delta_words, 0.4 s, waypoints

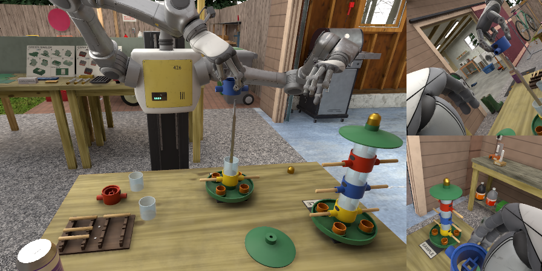R 79 140 674, 36 91 22, 52 0 -86, 46, tips 13 18 134, 26 81 135, 7 81 135, -11 47 60. L 355 201 771, -34 87 -37, 59 50 64, 66, tips 12 -10 134, 25 -92 136, 7 -92 135, -11 -44 72. Base. Camera 513, 1 41 91, 100 -1 0

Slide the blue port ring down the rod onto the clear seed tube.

R right 11 down 158 away 1 ccw 1 close 14t501527494i498486497m499487496r500500500 L left 1 open 1t500500500i500500500m500500500r500500499 B500500500
